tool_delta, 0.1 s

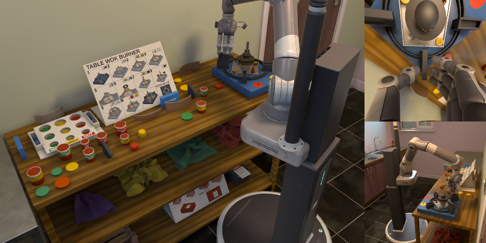R 202 846 1758, -5 100 -6, -20 -7 -98, 25, tips 0 -25 176, 30 23 178, 0 23 178, -30 23 178. Base. Camera 1010, -2 60 80, 100 4 0

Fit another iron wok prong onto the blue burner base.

R497505484500500501498t500503499i500499499m500499499r500498500 B500500500
